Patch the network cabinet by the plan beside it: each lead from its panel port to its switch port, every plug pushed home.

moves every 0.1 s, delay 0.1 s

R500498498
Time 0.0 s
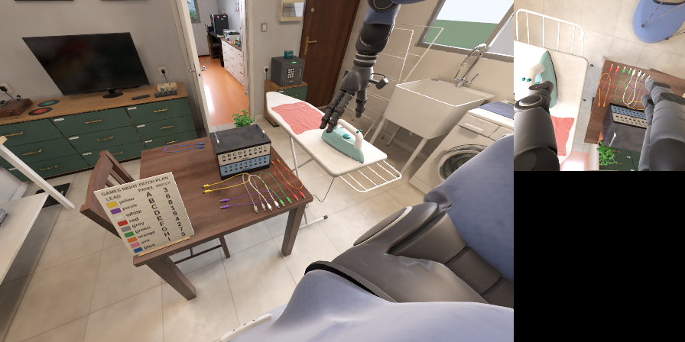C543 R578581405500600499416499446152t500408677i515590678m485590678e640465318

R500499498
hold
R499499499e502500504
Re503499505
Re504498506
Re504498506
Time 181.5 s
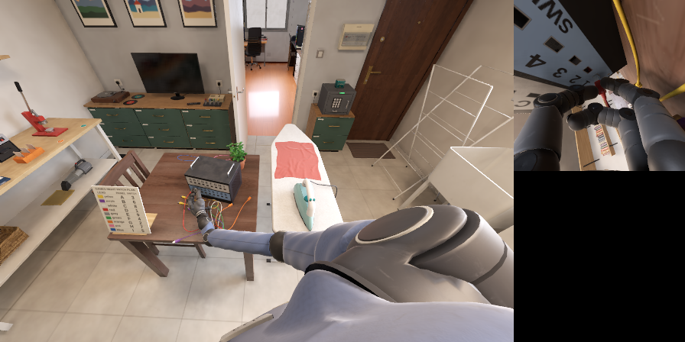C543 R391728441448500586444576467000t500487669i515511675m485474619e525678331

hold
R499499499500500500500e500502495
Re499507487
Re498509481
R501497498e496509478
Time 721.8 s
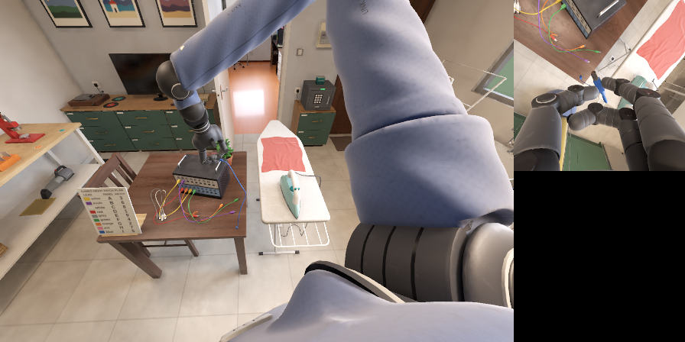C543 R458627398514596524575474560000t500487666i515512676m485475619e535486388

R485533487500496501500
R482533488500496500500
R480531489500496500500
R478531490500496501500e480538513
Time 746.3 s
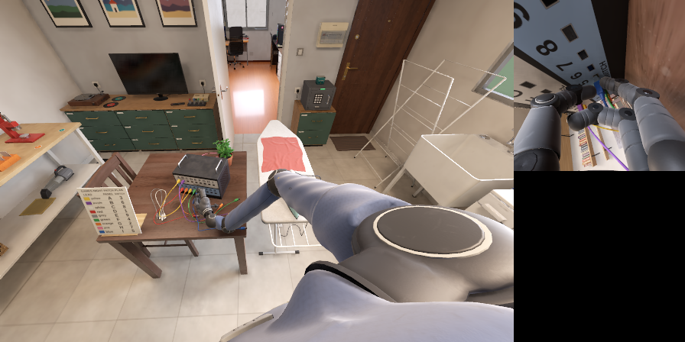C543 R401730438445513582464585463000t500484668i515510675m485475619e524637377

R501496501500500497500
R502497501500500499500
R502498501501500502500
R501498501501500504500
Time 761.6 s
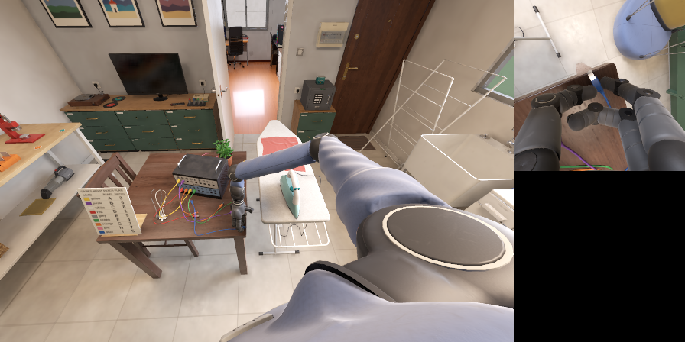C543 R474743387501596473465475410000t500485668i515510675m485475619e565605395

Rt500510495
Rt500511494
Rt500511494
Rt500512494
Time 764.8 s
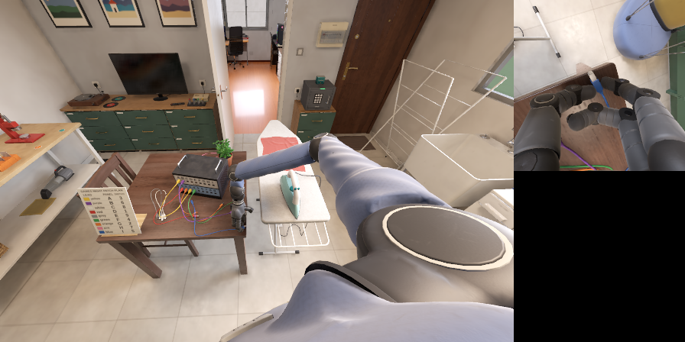C543 R474743387501596473465475410000t500484668i515511675m485475619e565605395

Rt500500497i500504503
Rt500508495i500484493
Rt500512495i500483491
Rt500516495
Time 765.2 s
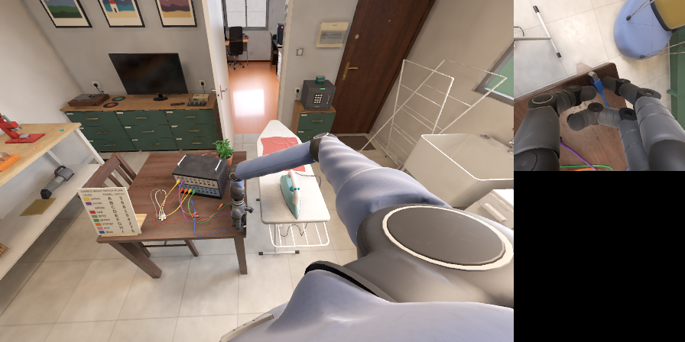C543 R474743387501596473465475410000t500486664i515510675m485475619e565606395

Rt500517495
Rt500516496
Rt500513497
Rt500509497
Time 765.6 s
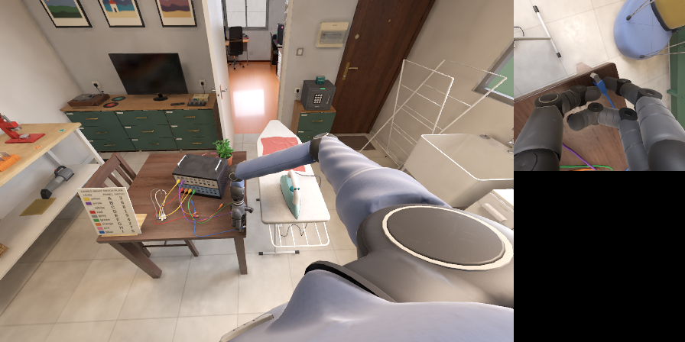C543 R474743387501596473465475410000t500493665i515515676m485475619e565606395

Rt500504497
Rt500498498
hold
hold
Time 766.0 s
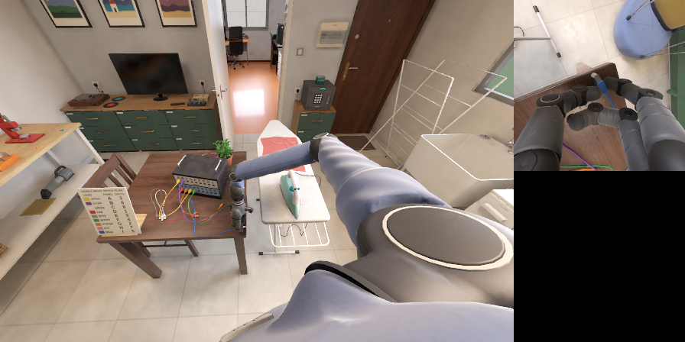C543 R474743387501596473465475410000t500490665i515513675m485475619e565606395

Rt500498503
Rt500500502
R499498499t500502500
R498496501500499500500t500507497
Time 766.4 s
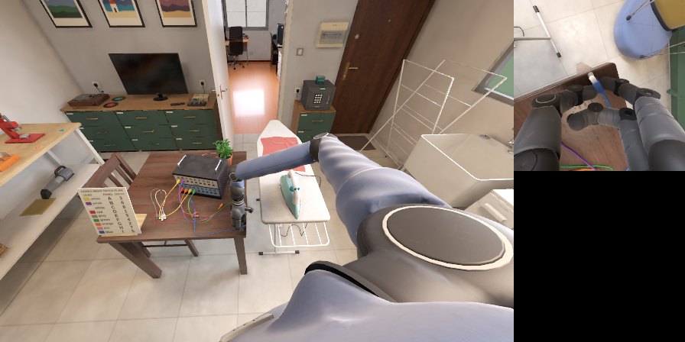C543 R474743387501596473465475410000t500485668i515510674m485475619e565605395

R496493504500497500500t500509495
R493488508500495500500t500510495
R490485511500493499500
R488483513500491499500
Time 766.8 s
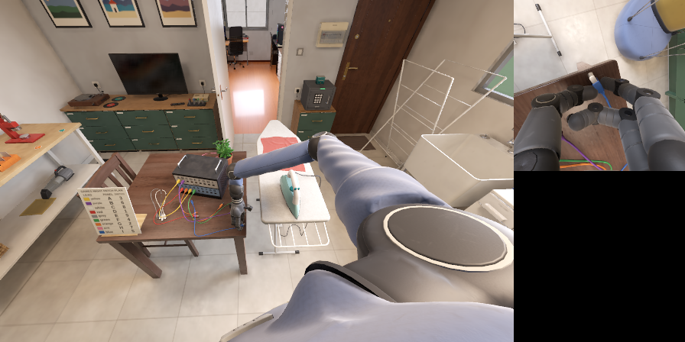C543 R472740390502596473470475408000t500487666i515510674m485475619e561603396

R487485513500490500500
R489487510500491500500e481490505
R491490507500493500500e483492504
R496494504501496499500
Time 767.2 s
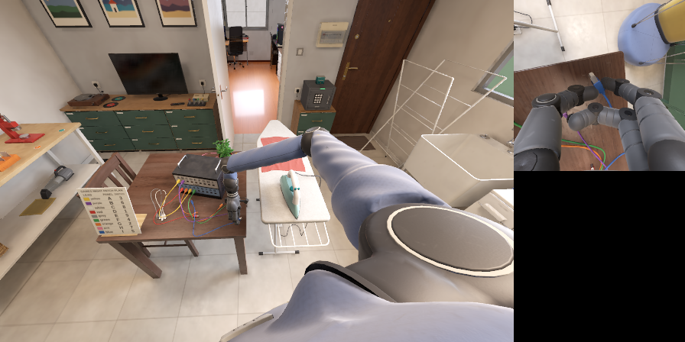C543 R467735395506596473483474405000t500488666i515511674m485475619e554599398

R498497501
R498498499500499500500
R499497499500499500500
R499498499
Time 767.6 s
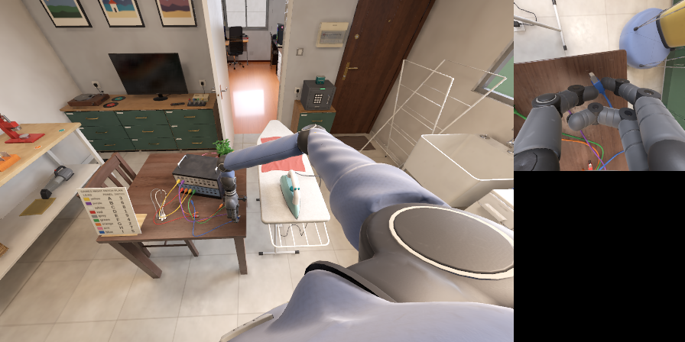C543 R466734396507596474485475404000t500488666i515511674m485475619e552598398

hold
hold
R500498499
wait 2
R499494499500499500500
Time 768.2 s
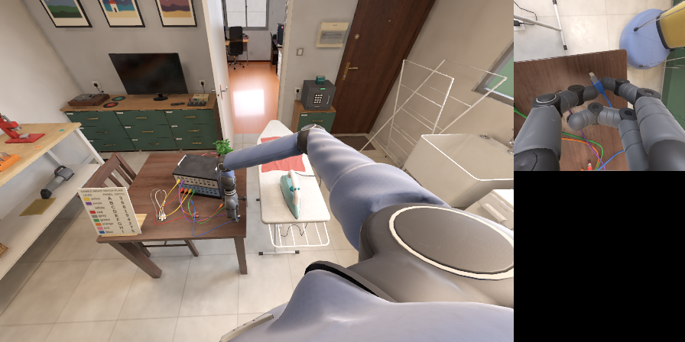C543 R466734396507596474486475404000t500488666i515511674m485475619e552598398

R497488500500497500500
R494477502500494500500e489478507
R492468503500492500500e485468510
R489458505500490500500e486468509
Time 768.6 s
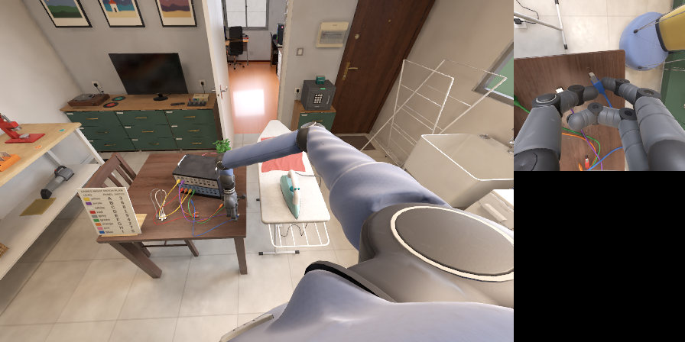C543 R464728397509596474492475404000t500488666i515511674m485475619e549590401

R489455505500489499500e486472507
R488451506500488499500
R487452505499488500500
R486454505499489500500e479460506
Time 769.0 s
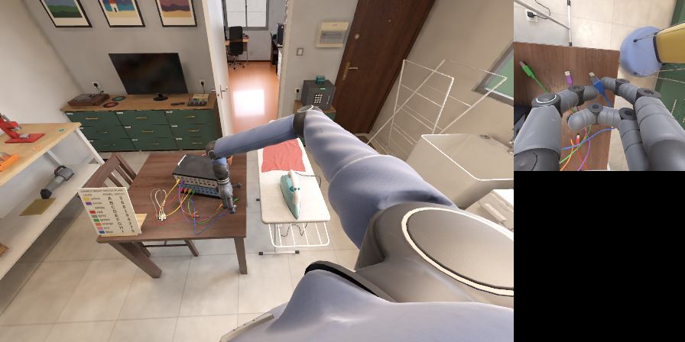C543 R460709400513596476507475403000t500488666i515511674m485475619e545578404

R486455505500489499500e471446506
R485454505500487499500e472449503
R485457504500484499500e472458500
R484456505500483500500e467449498
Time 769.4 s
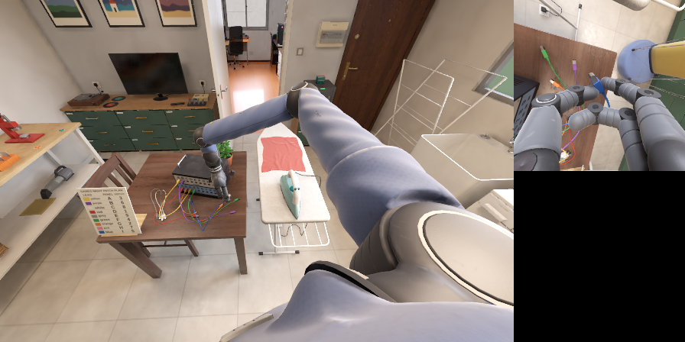C543 R455691402517596479525475406000t500488666i515511674m485475619e535557405

R483456505500482500500e464442495
R482456505500482499500e465449492
R483457504500482499500e467454489
R482453505500482500500e471454488
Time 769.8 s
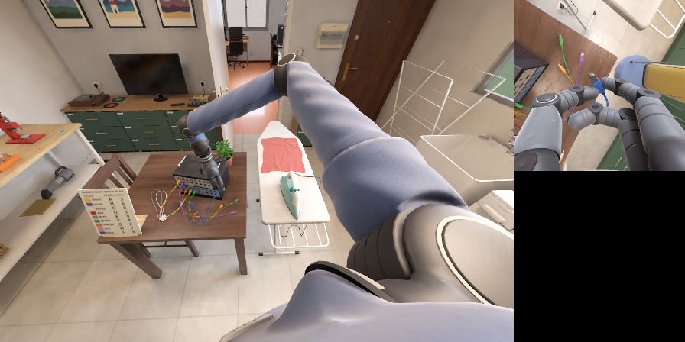C543 R448673405522596484548475416000t500488666i515511674m485475619e522534402

R482454505500482500500e474461488
R483456504500482499500e476469488
R483456504500481499500e477470487
R483456504500481499500e478470486
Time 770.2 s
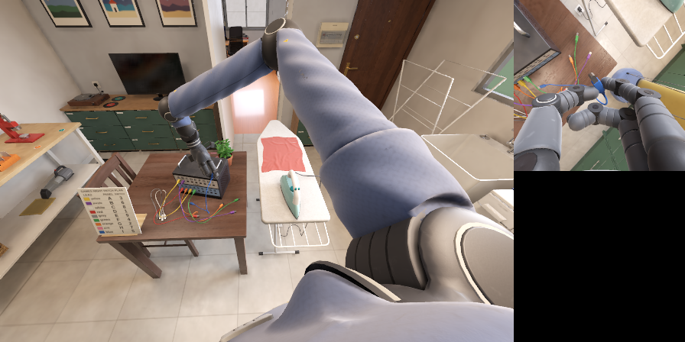C543 R441654408525596490569475432000t500488666i515511674m485475619e513517397

R484457504500481499500e475459480
R485455504500482500500e476455477
R486454503500482500500e482462479
R488455503500482500500e487470482
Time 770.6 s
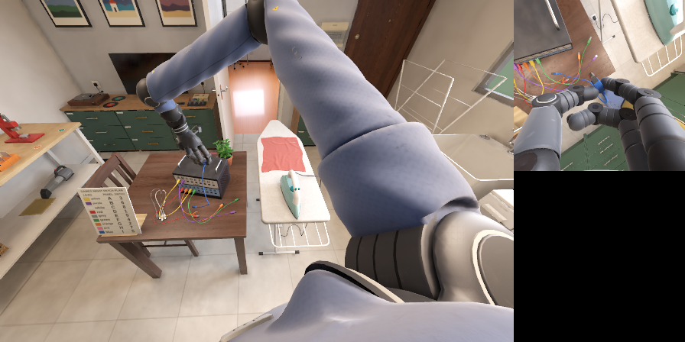C543 R435636411527596497585475453000t500488666i515511674m485475619e506499388

R490455503500481499500
R493456503500479499500
R496455503500478500500
R504457502500478500500
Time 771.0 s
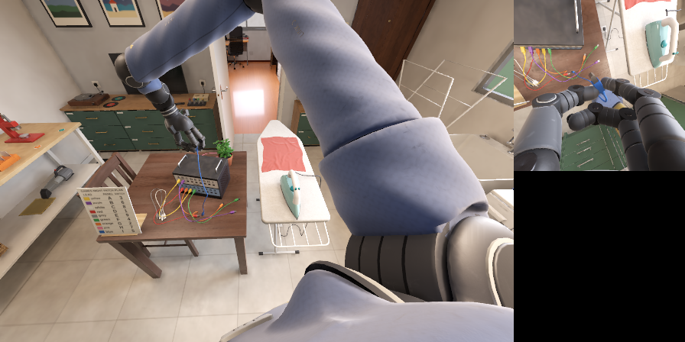C543 R431617413527596505595474481000t500488666i515511674m485475619e505485381

R513460501501478500500
R523467500500477500500
R530474500500477499500
R534483499500479499500
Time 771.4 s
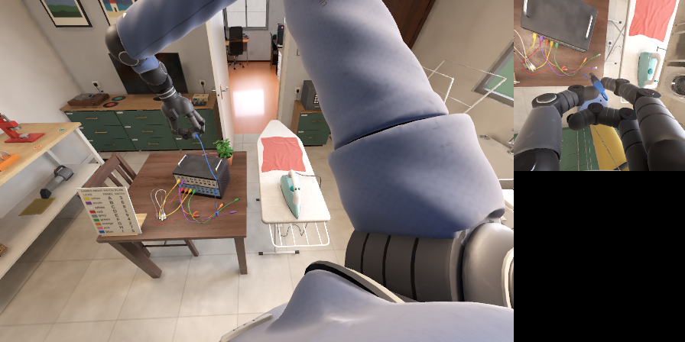C543 R438602415523596514596475513000t500488666i515511674m485475619e517473377

R535489498500481500500e543491503
R531494496500484500500
R525497496500488499500
R516498497500492499500
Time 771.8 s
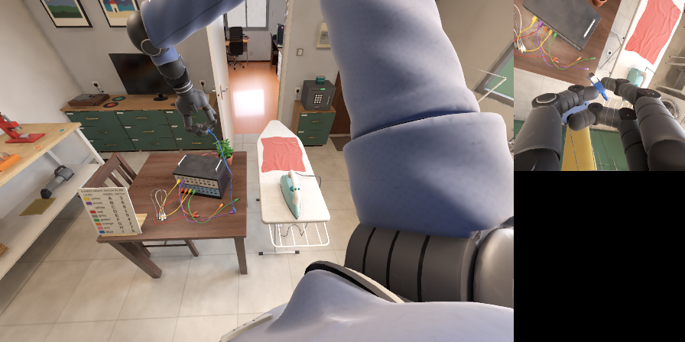C543 R451599415519596520589475537000t500488666i515511674m485475619e532469377

R508498497500496500500
R504499497500498500500
R503499498
hold
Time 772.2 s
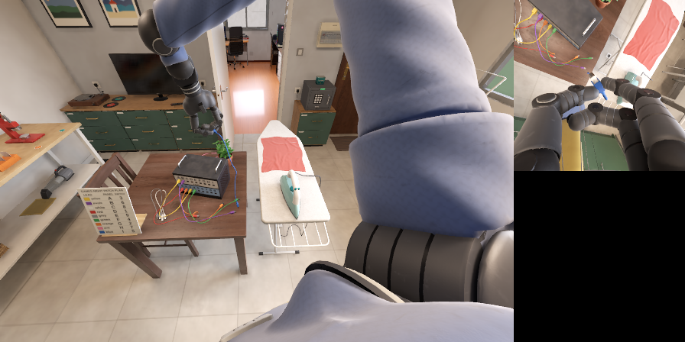C543 R455599414518596521587475543000t500488666i515511674m485475619e536469377

hold
R500498498
hold
hold
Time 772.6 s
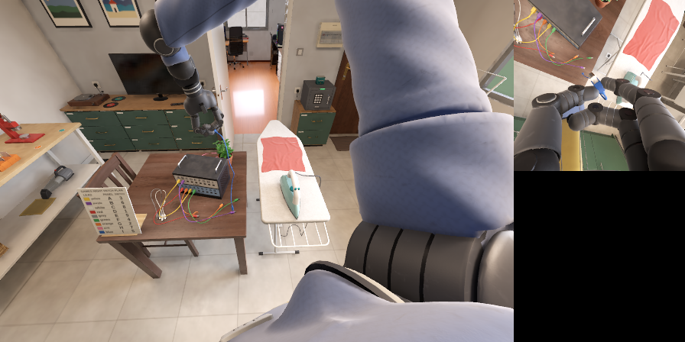C543 R455599414518596521587475543000t500488666i515511674m485475619e537469377

hold
hold
hold
R499498497
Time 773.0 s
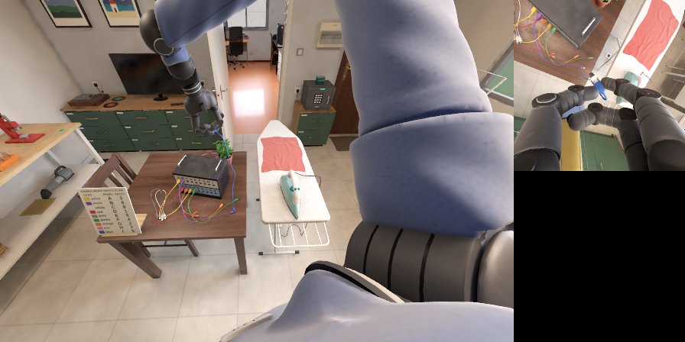C543 R455599414518596521587475543000t500488666i515511674m485475619e537469377

hold
hold
hold
hold
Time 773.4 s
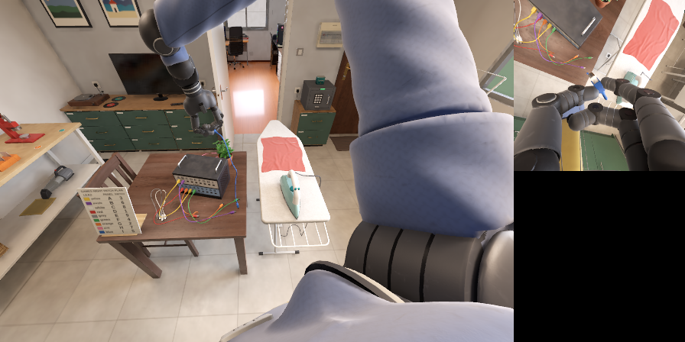C543 R455599414518596521587475543000t500488666i515511674m485475619e536468377

hold
hold
hold
hold
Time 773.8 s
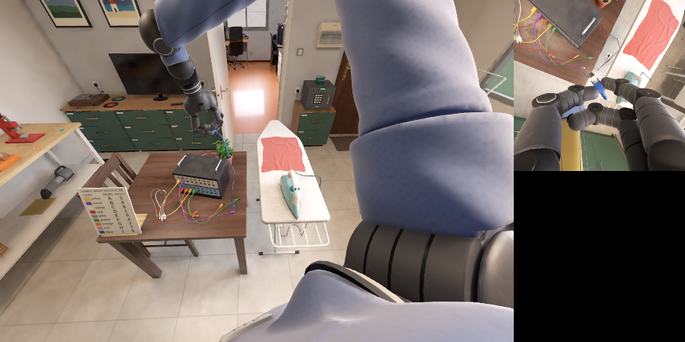C543 R455599414518596521587475543000t500488666i515511674m485475619e536468377

hold
hold
hold
hold
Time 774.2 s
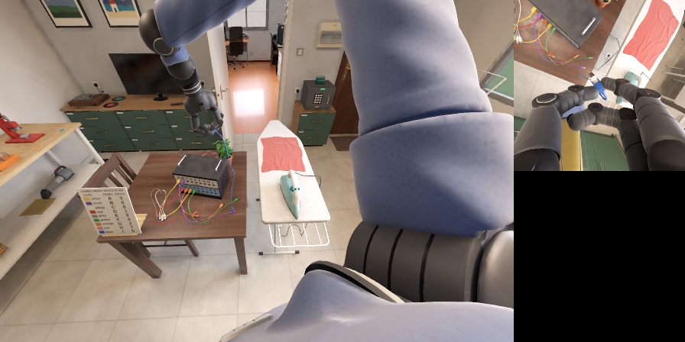C543 R455599414518596521587475543000t500488666i515511674m485475619e536468377

hold
hold
hold
hold
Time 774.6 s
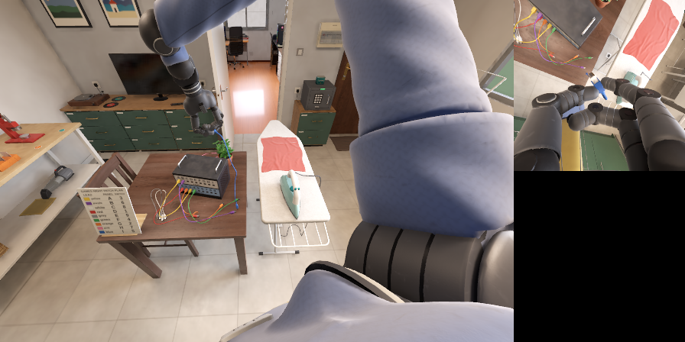C543 R455599414518596521587475543000t500488666i515511674m485475619e536468377

hold
hold
hold
hold
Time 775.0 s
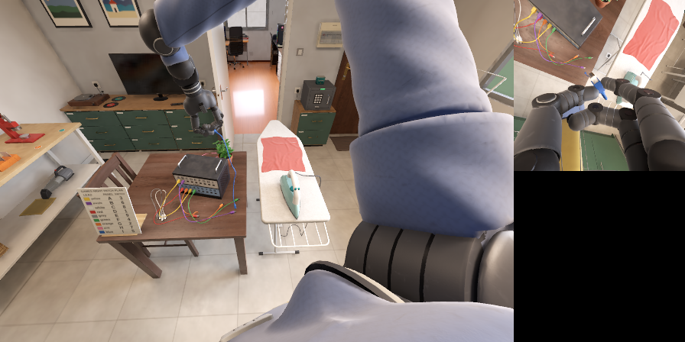C543 R455599414518596521587475543000t500488666i515511674m485475619e536468377

hold
hold
hold
hold
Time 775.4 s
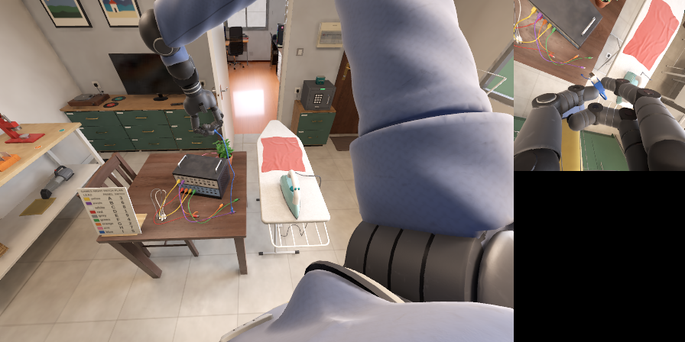C543 R455599414518596521587475543000t500488666i515511674m485475619e536468377

hold
hold
hold
hold
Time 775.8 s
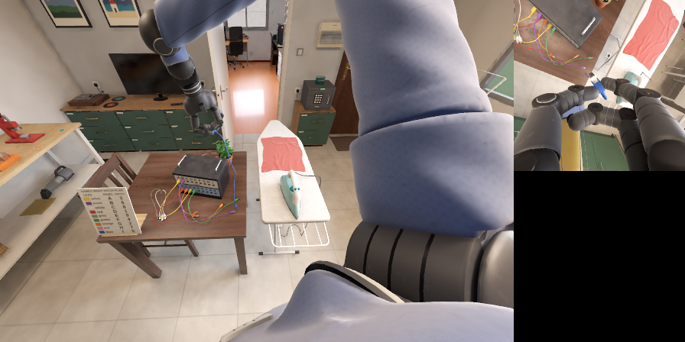C543 R455599414518596521587475543000t500488666i515511674m485475619e536468377

hold
hold
hold
hold
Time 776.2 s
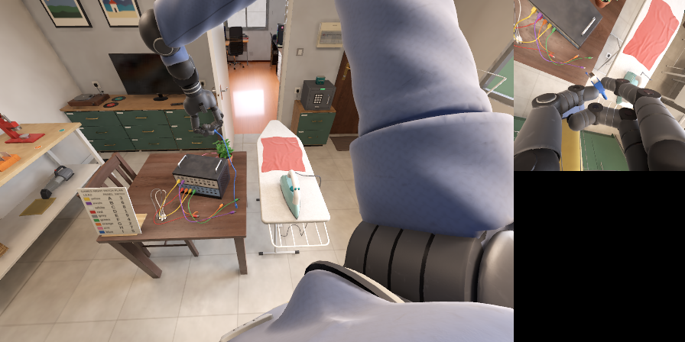C543 R455599414518596521587475543000t500488666i515511674m485475619e536468377

hold
hold
hold
R501503497
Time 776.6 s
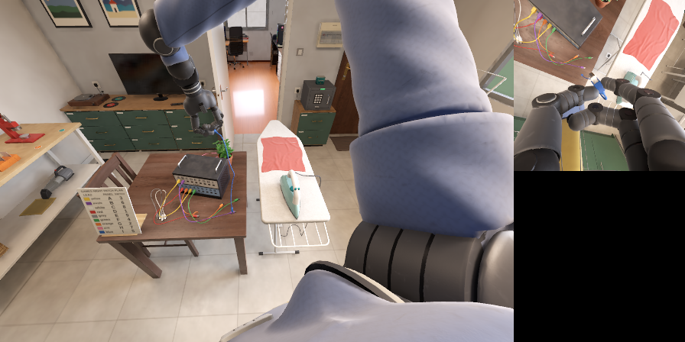C543 R455599414518596521587475543000t500488666i515511674m485475619e536468377

R502508496
R504516494
R505524492500499500500
R505532490
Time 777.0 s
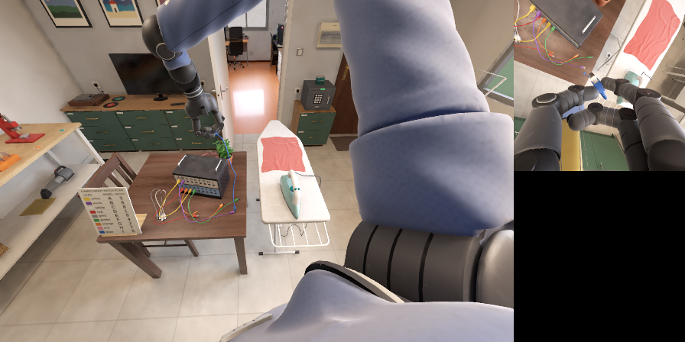C543 R456604413518596521587475543000t500488666i515511674m485475619e537472380

R503535490500499500500
R498537488500498500500e496531520
R493536487e493535521
R487533485500497500500
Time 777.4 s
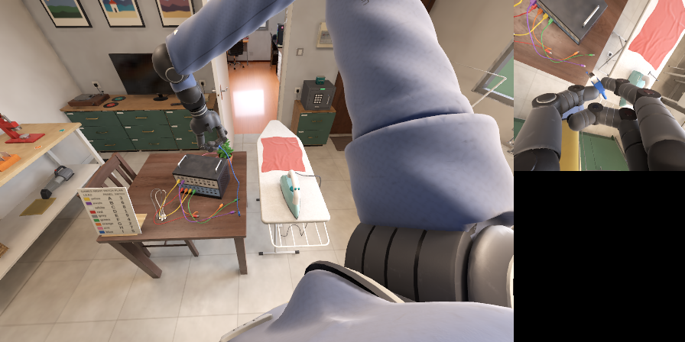C543 R457620409518596521585474545000t500488666i515511674m485475619e534483386

R482531483500496501500
R478528481500495501500
R476527481500495500500
R473525483501496500500
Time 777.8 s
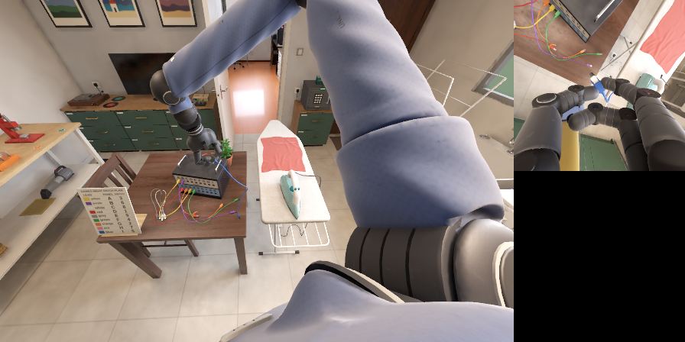C543 R449633402516596522583475550000t500488666i515511674m485475619e523491389

R471524485500496501500
R470523487500496501500e468516500
R471522487500496501500e467517499
R469522486500496501500
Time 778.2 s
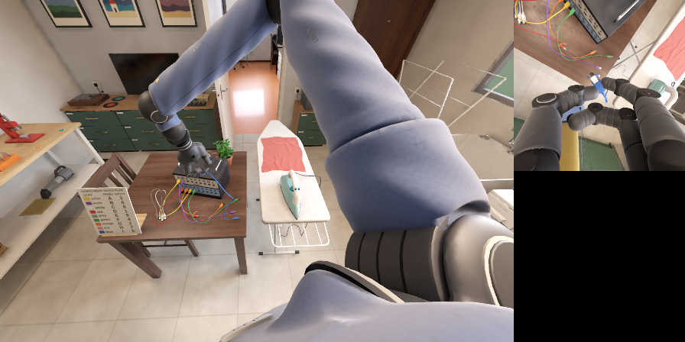C543 R437644397515596523580475555000t500488666i515511674m485475619e509497389

R470522487500496500500
R470523488501496500500
R469523488501496501500
R469523490500496501500e476535503
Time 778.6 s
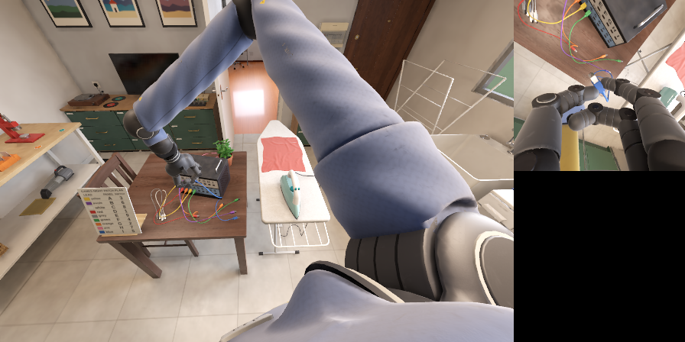C543 R425655392514596524576474559000t500488666i515511674m485475619e495506387

R470524491500496501500e479540505
R471526493500497501500
R470525492500496501500
R470525491501496500500
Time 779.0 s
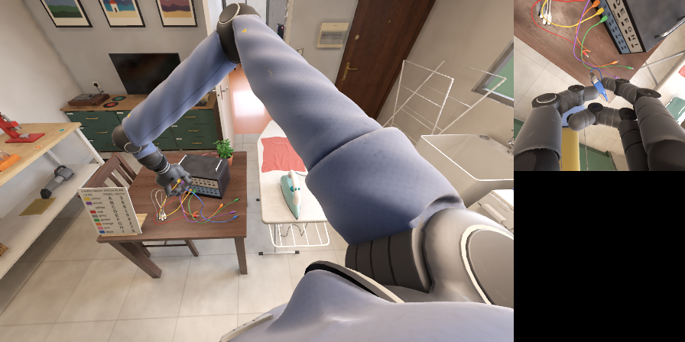C543 R412666389512596524574475563000t500488666i515511674m485475619e484519387

R471525492501496500500
R471526493501497501500
R473526494500497501500
R473528495500496501500
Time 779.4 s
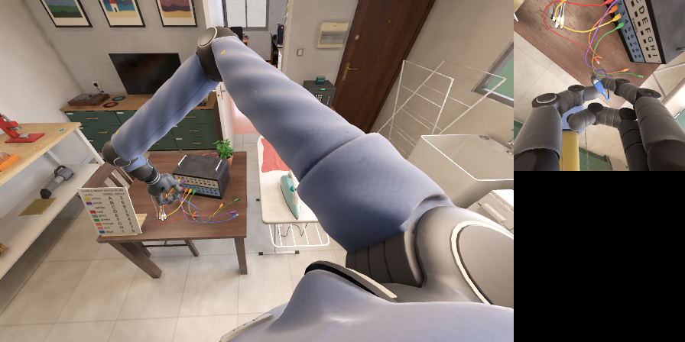C543 R400677387512596525570475566000t500488666i515511674m485475619e473529383

R474529495501496501500
R474529495501496501500
R475529495e481536491
R475530496500497501500e486547494
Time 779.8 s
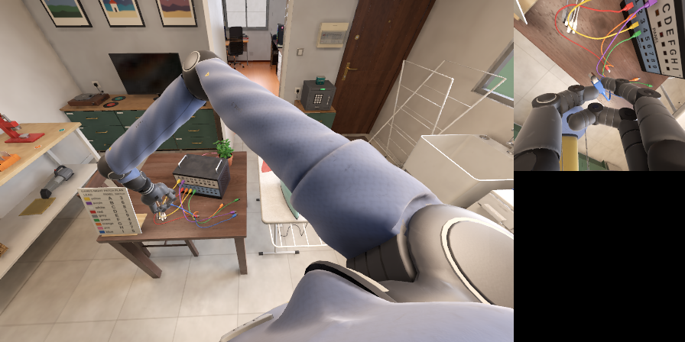C543 R388690386510596525567475570000t500488666i515511674m485475619e463542378

R475531495500496500500e489554496
R477530497501496500500e486546490
R477530497501497501500e482536485
R476532495501497501500e486543485
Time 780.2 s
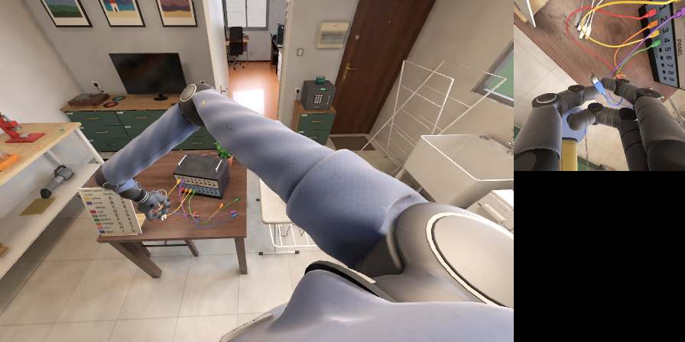C543 R378704384509596525563475573000t500488666i515511674m485475619e457560374

R477531496501497501500e486544484
R478533496501497501500e485543481
R478533497501497501500e486544479
R479533497501497501500e485542476
